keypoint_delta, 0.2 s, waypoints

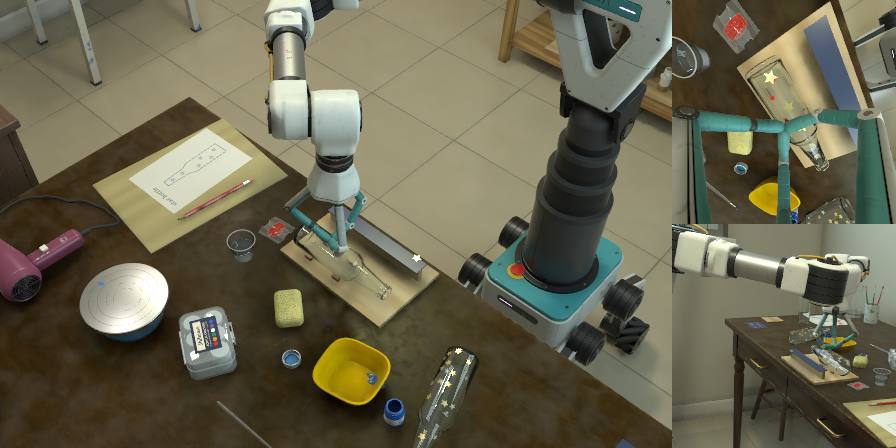R -40 1029 872, -6 100 -6, 96 5 -27, 0, tips 0 -6 167, 5 4 167, -5 2 166. Camera 1087, -2 74 67, 100 3 0

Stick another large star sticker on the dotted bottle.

R503510504497499501505500499t500502498i497498498m503498499
